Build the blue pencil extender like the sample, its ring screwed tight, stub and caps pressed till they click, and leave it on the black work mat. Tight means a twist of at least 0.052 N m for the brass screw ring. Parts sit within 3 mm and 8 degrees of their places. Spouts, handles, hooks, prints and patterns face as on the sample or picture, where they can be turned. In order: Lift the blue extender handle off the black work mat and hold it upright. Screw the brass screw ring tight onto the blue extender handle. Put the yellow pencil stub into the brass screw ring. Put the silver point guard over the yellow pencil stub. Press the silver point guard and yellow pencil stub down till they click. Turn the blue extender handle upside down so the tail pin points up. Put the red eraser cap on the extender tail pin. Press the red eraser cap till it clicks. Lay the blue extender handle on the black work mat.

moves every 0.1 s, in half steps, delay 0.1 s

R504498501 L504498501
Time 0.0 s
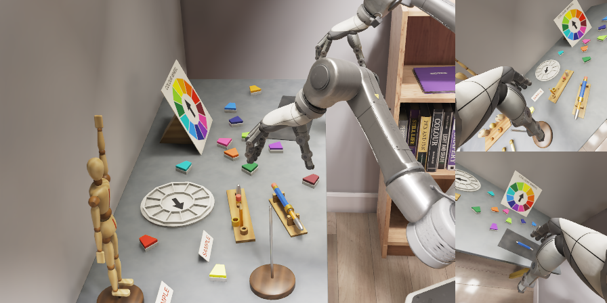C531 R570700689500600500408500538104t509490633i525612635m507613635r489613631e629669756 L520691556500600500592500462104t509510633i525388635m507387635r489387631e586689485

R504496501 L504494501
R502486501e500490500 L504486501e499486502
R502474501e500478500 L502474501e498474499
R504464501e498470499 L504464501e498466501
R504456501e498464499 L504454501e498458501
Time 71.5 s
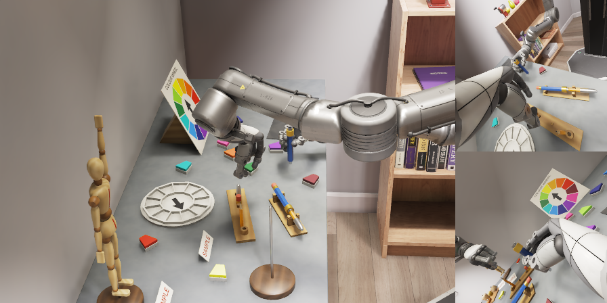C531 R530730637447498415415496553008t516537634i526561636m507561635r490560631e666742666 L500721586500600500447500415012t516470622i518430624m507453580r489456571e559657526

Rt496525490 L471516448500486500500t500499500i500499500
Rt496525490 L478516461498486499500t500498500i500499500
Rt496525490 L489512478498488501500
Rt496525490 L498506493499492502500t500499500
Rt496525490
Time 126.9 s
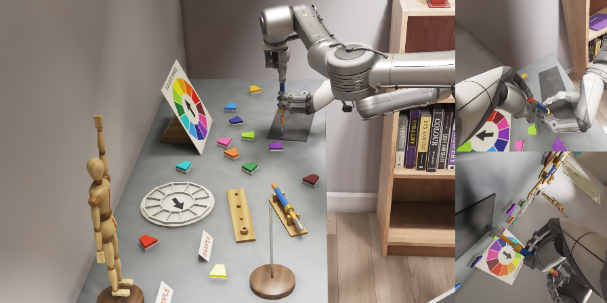C531 R529725687407504538463504407008t516536633i525560636m506560635r489559631e667729715 L528708689505600497506497400003t517463622i519435624m507452570r489454561e561656584

Rt501521492 Lt500501500i500499500
Rt501521493 Lt500504500i500497500
Rt501521493 Lt499506500i499494500m500501503r500501503
Rt501521492 Li498494500m500501506r500501506
Rt501522492r500497499 Li499497500m500500507r500502507
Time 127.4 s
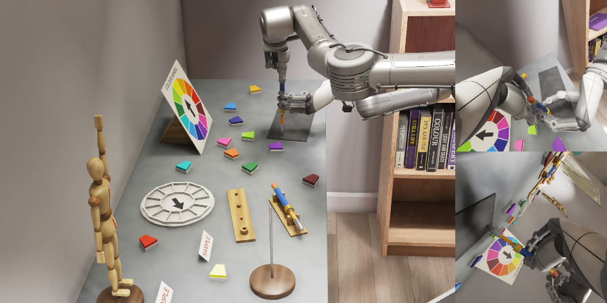C531 R529725688407504538462504407008t516535634i525560635m506559635r489558631e667729715 L528709689505600497507497400010t517467622i518430624m507453572r489455563e561656584

Rt501522492 L502494499m500500506r500501505
Rt501522492 L502478499i500501500m500500504r500501504
Rt501522492 L501462498
Rt501522492m500494497 L501456498
Rt501522492 L501460498m500500501
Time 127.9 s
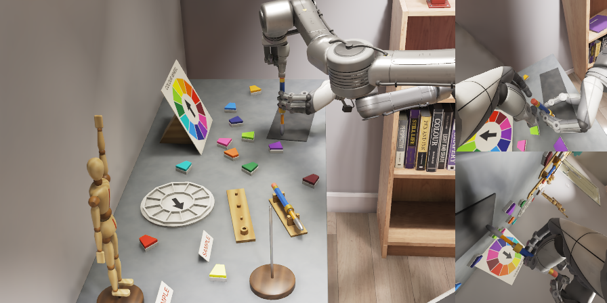C531 R529725688407504538463504407008t516535634i525560635m506559635r489558631e667729715 L528704689505600497507497400012t516469622i518429624m507453579r489457571e560654584

Rt501522492 L501474498
Rt501522492
Rt501522492
Rt501522492
Rt501522492
Rt500522492
Rt500522492
Rt500522492
Rt500522492 L502498499
Rt500522492
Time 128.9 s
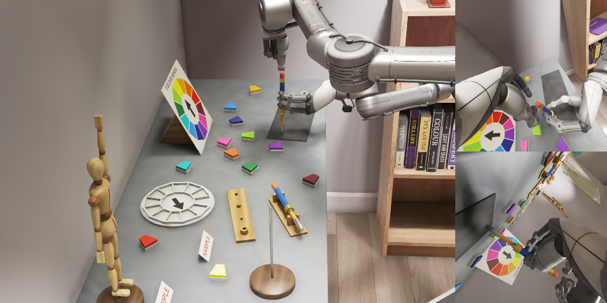C531 R529725688407504538463504407008t516535634i525560635m507559635r489558631e667729715 L528700689505600497506497400012t516469622i518429624m507453580r489457571e560651585

Rt500522492
Rt500522492 L503498497
Rt500522492
Rt500522492
Rt500522492 Lt501496501i500496501m500500502
Rt500522492 Lt503478502i499475506m499498519r500501509
Rt500522492 Lt508451496i501444500m497463551r498489540
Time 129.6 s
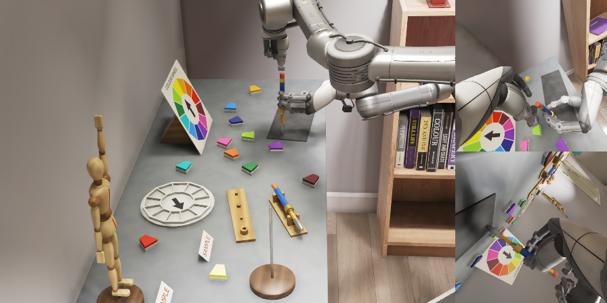C531 R529725688407504538463504407008t516535634i525560635m507559635r489558631e667729715 L528700689505600497506497400009t517463624i517421627m507454586r489457573e560651585

Rt500522492 Lt512438482i508432485m497406543r494441557
Rt500522492 Lt510451478i511448477m499389506r492395527
Rt500522492 Lt506475483i509478486m501422477r494402490
Rt500522492 Lt502490491i505490491
Rt500522492 Lt501495495i502495494m500492492r500486488
